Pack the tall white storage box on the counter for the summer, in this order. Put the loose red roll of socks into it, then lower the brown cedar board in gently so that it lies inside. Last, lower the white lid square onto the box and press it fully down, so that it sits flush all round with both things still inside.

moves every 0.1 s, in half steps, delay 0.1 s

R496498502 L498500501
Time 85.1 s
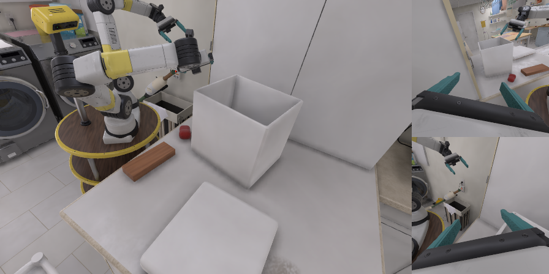C539 R500576464511543589593463506110e408567393 L468575582568536436427541446110e370537556

R496500502499500498500
R492500506494498496500
R486502513487494490500 L496498500
R478506520480490483500
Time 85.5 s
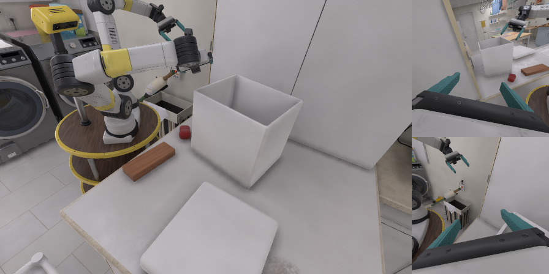C539 R499576466511547587591460510110e407566394 L468575582567536436426541446110e370537556

R470510526473486477500e481468532
R466516532465482474500e478458544
R464526537455476471500e479452552
R462536538447470468500e479450563
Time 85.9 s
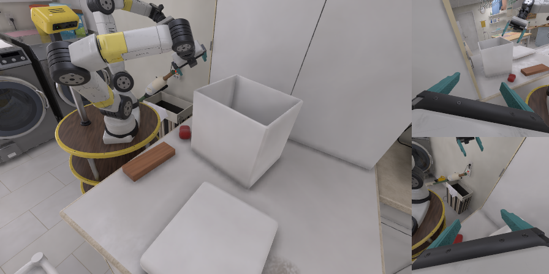C539 R491581473511570570576448540110e402558403 L468575582567536436426541446110e370537556

R462546538441462469500e481446573
R465556535435454471500e490446583
R471566530431448475500e498446592
R475574522428442483500e506450600
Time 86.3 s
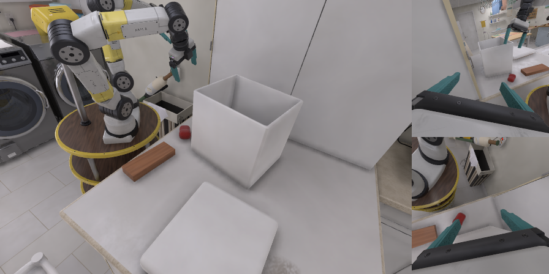C539 R485595480510594532542467584110e399546421 L468575582567536436426541446110e370537556

R479580511426436490500e516454604
R484582503426430499500e528462606
R489580494428426509500e540470605
R493578490431424516500e551478600
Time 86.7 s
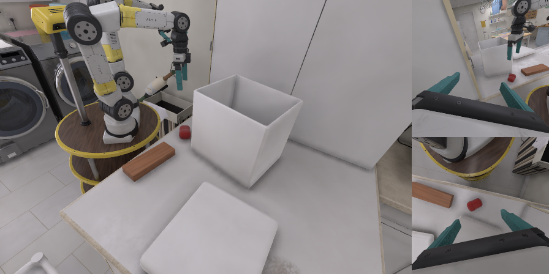C539 R482611481505599486496514599110e404538443 L467575582568536436427541446110e370537556

R497576484435422526500
R501574482438422533500
R504568483445424539500e575504574
R504564485451428543500e578512560
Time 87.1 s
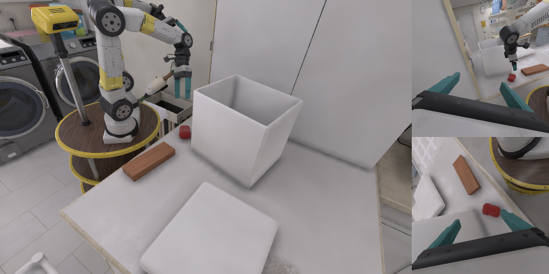C539 R483627478505583444437546563110e419537462 L468575582568536436427541446110e370537556

R507564486458432544500e581518548
R508560492464436544500e576522539
R507554495471444543500e571524528
R506548498478450540500e563524521
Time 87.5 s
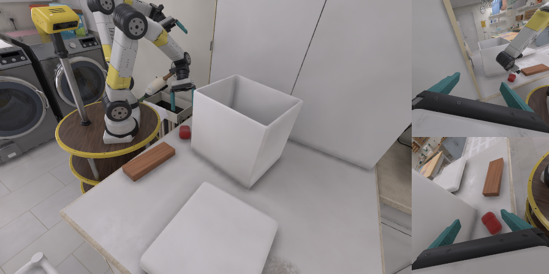C539 R485642476512565425403525506110e436541471 L467575582568536436427541446110e369537556

R506542499482456534500e556524513
R504536500486462528500e547522508
R501530502491470524500e539518505
R501522502493480518500e529514503
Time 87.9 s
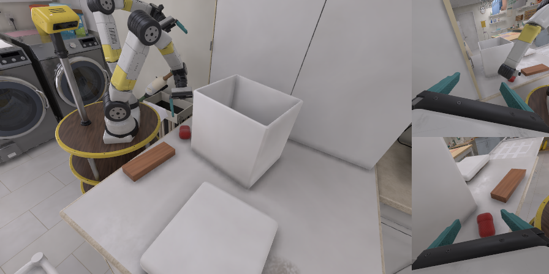C539 R486649476519561423402505480110e446546473 L467575582567536436427541446110e369537556

R500514500496488510500e519510503
R499506498500494504500e509504501
R497500499
hold
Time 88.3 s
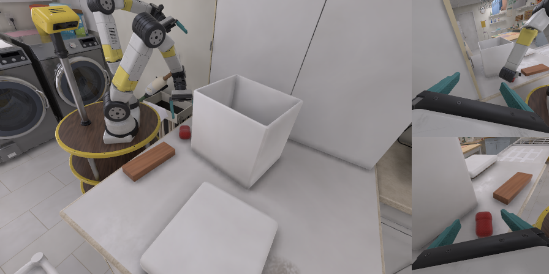C539 R486651477520560423403500474110e448547473 L467575582567536436426541446110e369537556

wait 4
R497498497
hold
hold
R498504496500500500480
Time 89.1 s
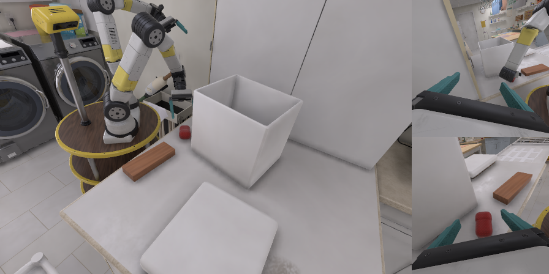C539 R486651477520560423403500474110e448547473 L467575582567536436426541446110e369537556

R501522487500506500500
R502544475500510500500
R506560467500512500500
R505566465500512500500
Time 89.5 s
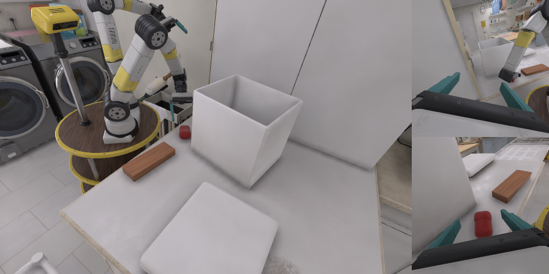C539 R487658473516560422402500479092e455551474 L467575582567536436426541446110e369537556

R502560469500508500500
R500552474
R500540480
R501528487
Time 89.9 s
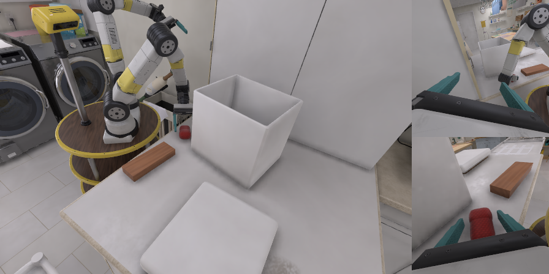C539 R488672467512560421401499484090e463557475 L467575582567536436426541446110e369537556

R501514491
R498504496
hold
hold
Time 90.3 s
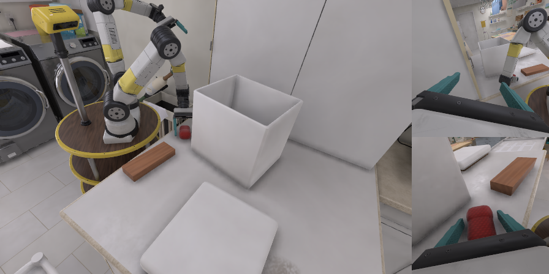C539 R488674466512560421401500484090e464558476 L467575582567536436426541446110e369537556

R499498498500500500460
R499498498500502500460
R497500499500502500460
R497500499
hold
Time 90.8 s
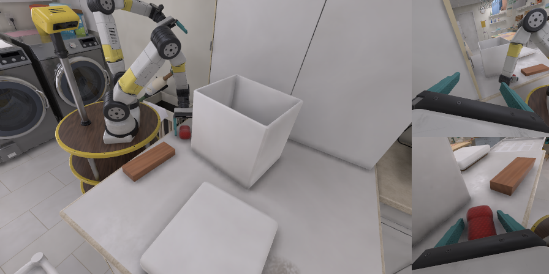C539 R488674466512560421401499485080e464558476 L467575582567536436426541446110e369537556

R499498498502500499470
hold
hold
R497500499
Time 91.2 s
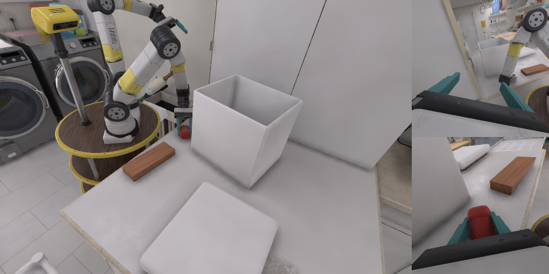C539 R488674466512561421401500485053e464558475 L467575582567536436426541446110e369537556

hold
hold
hold
hold
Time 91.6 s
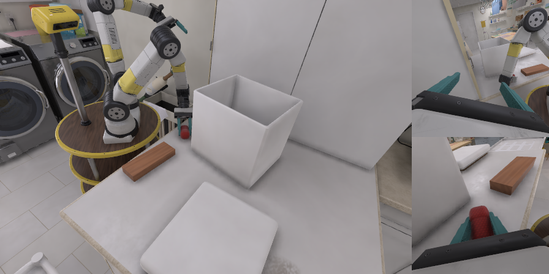C539 R488674466512561421401500485045e464558475 L467575582567536436426541446110e369537556

hold
R499474498
R499446498499498498500
R501422497504496498500
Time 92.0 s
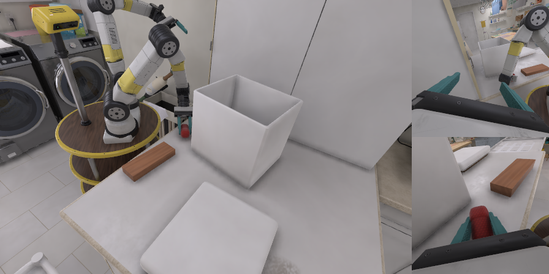C539 R488668466513561421401500484044e459554473 L468575582567536436426541446110e369537556

R506406498507494497500
R510400498511490495500
R514400496515488494500
R517402495521484493500
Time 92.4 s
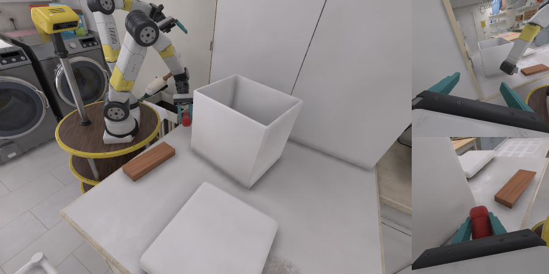C539 R490647465520567428403505477044e437542463 L467575582567536436426541446110e370537556

R520402496525480492500
R521402498524480490500
R521402498524480490500
R523402497526478489500
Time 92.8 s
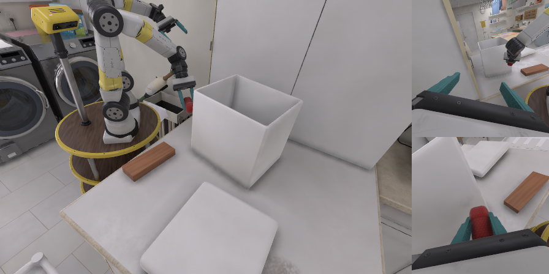C539 R495625465534577446408517465044e407536455 L467575582567536436426541446110e370537556

R523400497525478487500
R521398498522478486500
R521398498520478485500
R521400498522478484500
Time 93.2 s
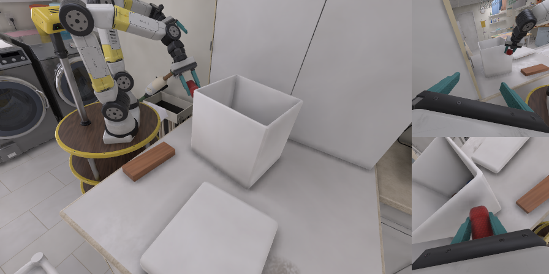C539 R500603465550580467417533454044e387538450 L467575582567536436426541446110e370537556

R523400497522478484500
R530402494520478485500
R540410487516478487500
R560434477510480493500
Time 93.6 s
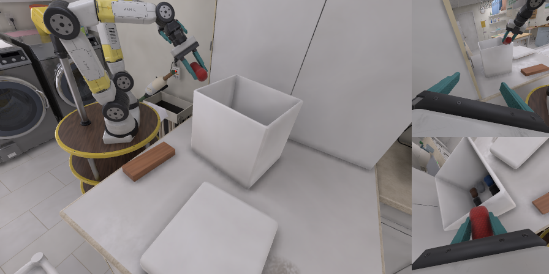C539 R509580463562578491431549447044e382539446 L467575582567536436426541446110e370537556

R576460465502482499500
R587484460495486504500
R589498458492490506500
R588506456492490506500
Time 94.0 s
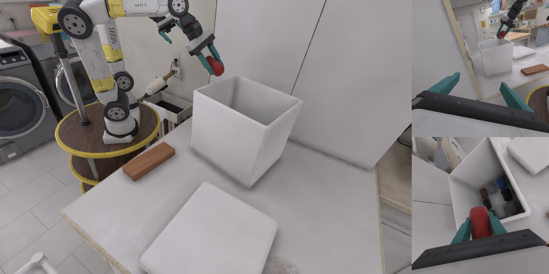C539 R526577456560580495435545439044e399537448 L468575582568536436427541446110e370537556

R587506454490490507500
R589506453490490507500
R590508455490490507500
R586514457491490508500
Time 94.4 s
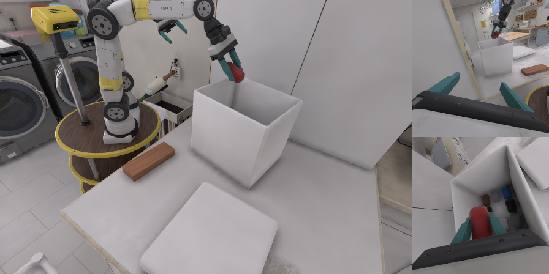C539 R549579445554584493438535430044e422538453 L468575582568536436427541446110e369537556

R580528459491492510500
R564554466496494515500
R542578476498496520500
R520592485501496523500
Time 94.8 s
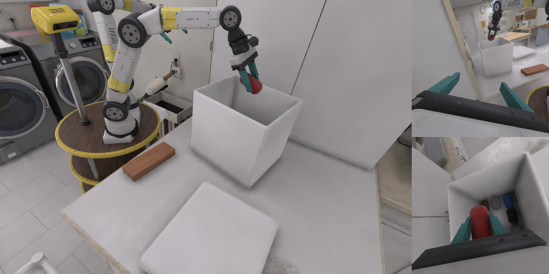C539 R562593438542590493437524426044e445546454 L468575582568536436427541446110e369537556

R503600492504498524500
R496602495504500524500
R495600498504500524500
R495592498505500522500
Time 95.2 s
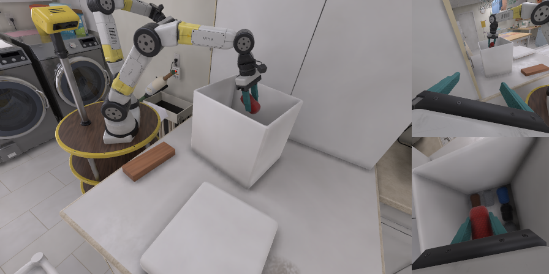C539 R562613437527596495434515426044e457553454 L467575582568536436427541446110e369538556

R495580498504500520500
R495562498503500516500
R496546500501500513500
R496524500
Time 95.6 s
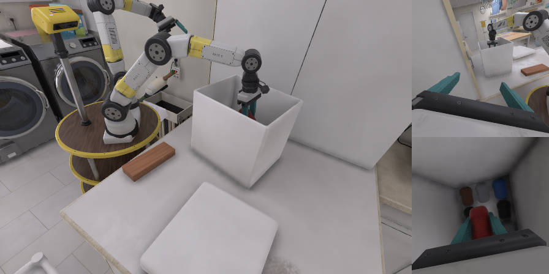C539 R561628437514599498433508426044e465559453 L468575582567536436426541446110e369538556

R497506499
hold
hold
hold
hold
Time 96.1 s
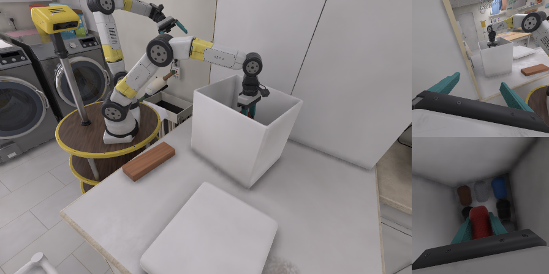C539 R561629437514599497433507426044e465559453 L468575582567536436426541446110e369538556

hold
hold
R496498502
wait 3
R497526497502500506500
R494556496502500510500
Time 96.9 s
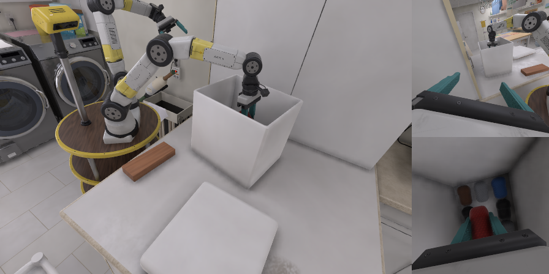C539 R561629437513599498433507426044e466560453 L467575582567536436426541446110e369538556

R491578495501500513500
R490586496502500514500
R490588496503500512500
R491584495501500508500
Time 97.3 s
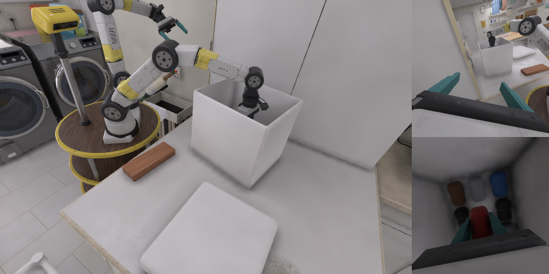C539 R560647436503600499432501427044e473567451 L468575582567536436426541446110e369538556

R495572498502500504500
R497562499
R497548499
R497540499500500500505
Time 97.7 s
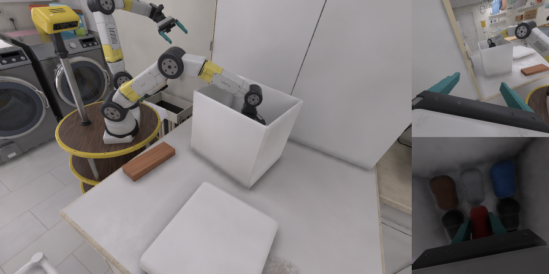C539 R559662436500600499432500427045e476570451 L467575582567536436426541446110e369538556

R499526498
hold
hold
hold
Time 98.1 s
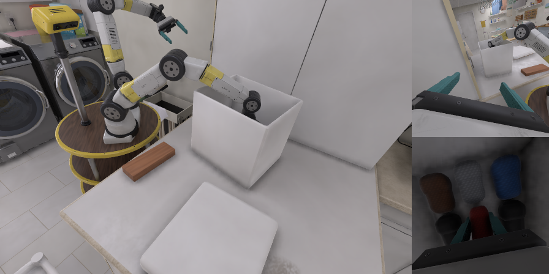C539 R559667436500600500432500427044e477571450 L467575582567536436426541446110e369538556

hold
hold
R498498501500500500531
hold
hold
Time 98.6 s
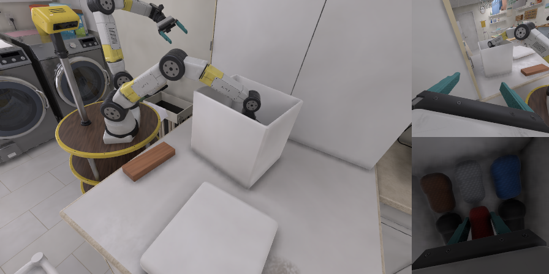C539 R559667436500600500432500427075e477571450 L468575582567536436426541446110e369538556

hold
hold
hold
R497462499500500500534
R497424499499500498500
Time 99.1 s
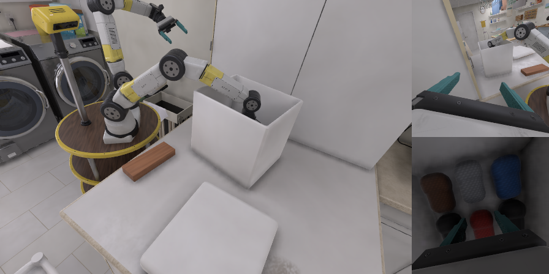C539 R559666436500600500432500427075e476571450 L468575582567536436426541446110e369538556

R501402502499500494500
R502396506499500492500
R504392505496500486500
R504390505497500482500e464464513
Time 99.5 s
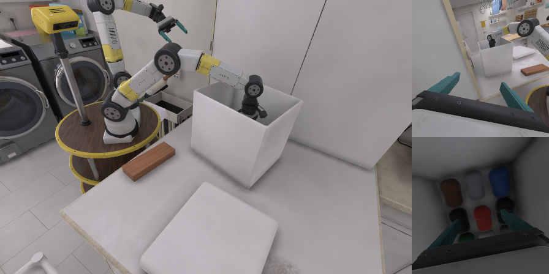C539 R560644436505600499432503427109e469563451 L467575582567536436426541446110e369538556

R504390505498500479500
R504390505497500477500
R503390503496500476500
R503390501495500474500
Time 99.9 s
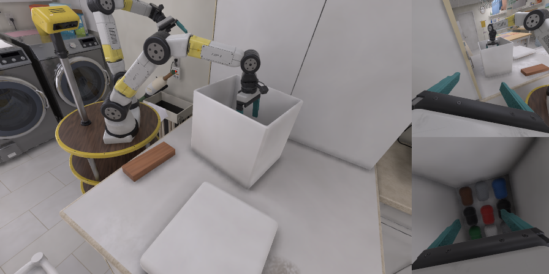C539 R562620437521598497433512427109e458554453 L467575582567536436426541446110e369538556

R502390504495500474500
R497390503495500472500
R487392499496504471500
R472398495496508471500
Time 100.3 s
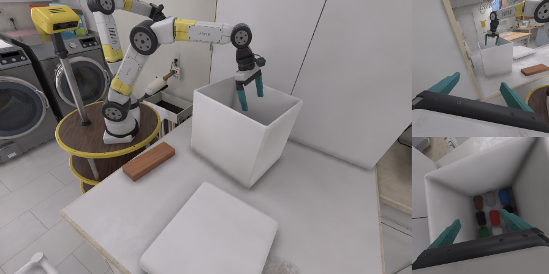C539 R562596438541591493437523426109e445546453 L468575582567536436426541446110e369537556

R444424485498516475500
R415452480501522478500
R400474475504526483500
R395490473505528487500
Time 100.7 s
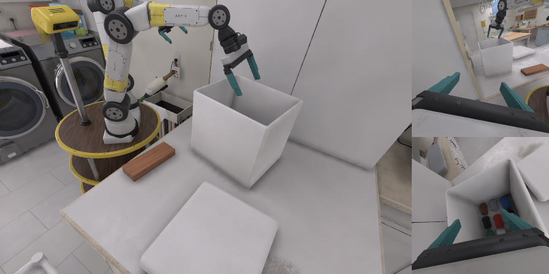C539 R548581435556582486433535435109e419538451 L467575582567536436426541446110e369537556

R394498471503528488500
R394498471503528488500
R395498473505526487500
R394498471507526486500
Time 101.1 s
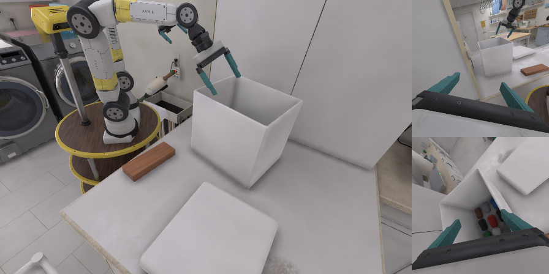C539 R525581429561576476425545452109e392538447 L467575582567536436426541446110e370537556

R392496472507526486500
R392496472506526484500
R395500473507526486500
R395504473510526487500
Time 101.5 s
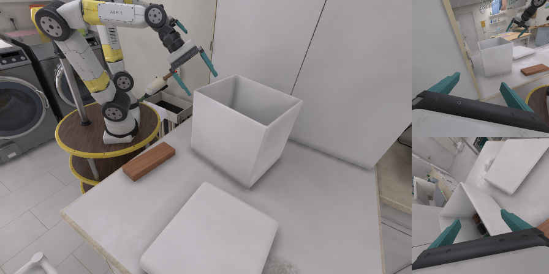C539 R501580422564569468424557469109e367543448 L467575582567536436426541446110e370537556

R400520475514526492500
R408540478517526499500
R428558483523524508500
R448570490526522515500
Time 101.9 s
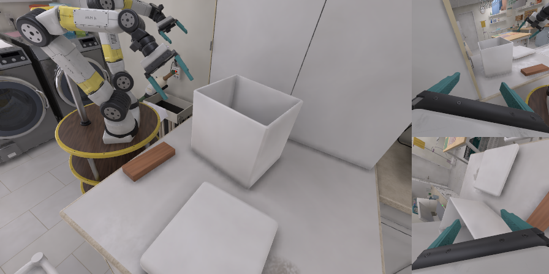C539 R481587417561570463422563492109e352550452 L467575582567536436426541446110e370537556

R457576492528520519500
R461576495526518519500
R463574494525518518500e515494485
R462576497525518518500
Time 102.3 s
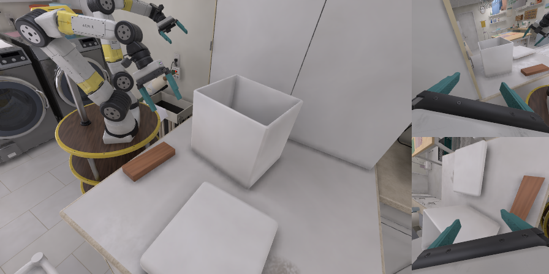C539 R472603416546584471415551515109e355549451 L468575582567536436426541446110e370537556

R461576495526520519500
R461574495524520520500e529488487
R461574495520522522500e532486488
R459574496518522523500e543480503
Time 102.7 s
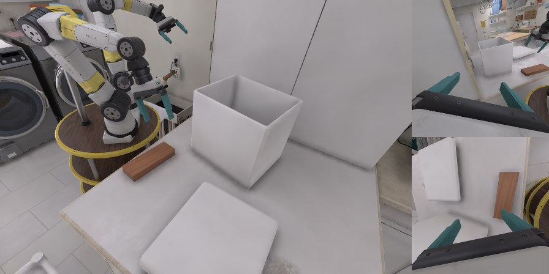C539 R464620415529594481413534536109e361546449 L468575582567536436426541446110e370537556

R462572497518522523500e550476509
R462570497519522520500
R464566496517520519500
R468558496514518518500
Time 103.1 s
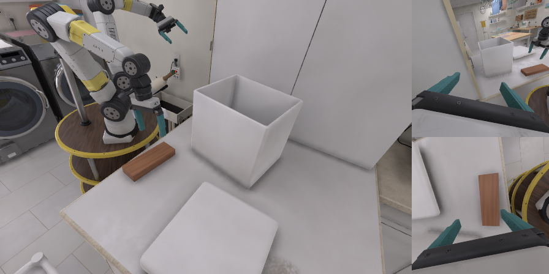C539 R455638414509599493418511556109e372542449 L467575582567536436426541446110e370537556

R475546498513514514500
R480534498509510511500
R488516498
R496504500
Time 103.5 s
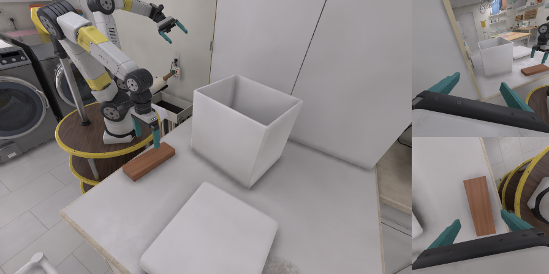C539 R451646414500600500422500563109e379540448 L468575582567536436426541446110e370537556

R497500499500500500500
hold
hold
hold
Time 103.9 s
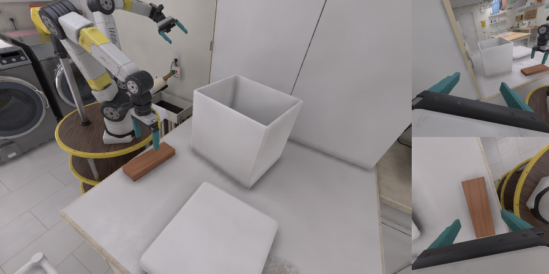C539 R451646414500600500422500563109e380539448 L467575582567536436426541446110e370537556

R500528500
R501562502
R501582502500502500500
R500586500
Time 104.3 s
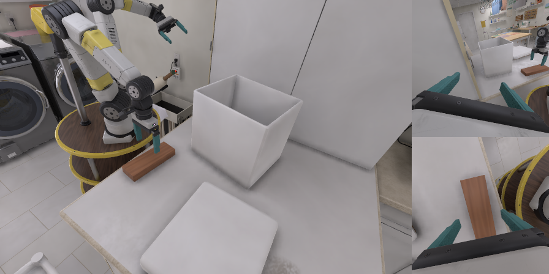C539 R451658414499600500423499563109e388538447 L468575582567536436426541446110e370537556

R498580501
R498568501
R497552499
R497538499
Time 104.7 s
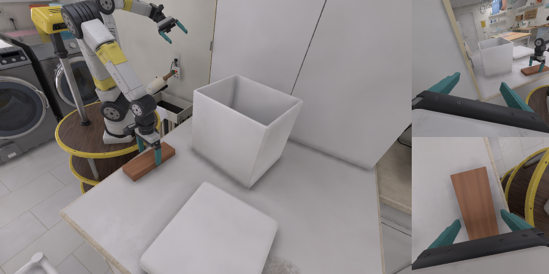C539 R451672415499600500423499563109e404538445 L468575582567536436426541446110e370537556

R497520499
hold
hold
hold
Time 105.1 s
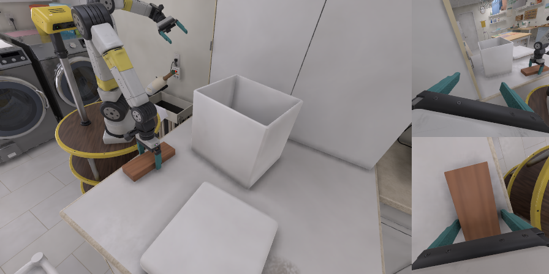C539 R451676414500600500423500564109e407538444 L467575582567536436426541446110e370537556

R500500500500500500460
R500500500500500500460
R498498501500500500460
hold
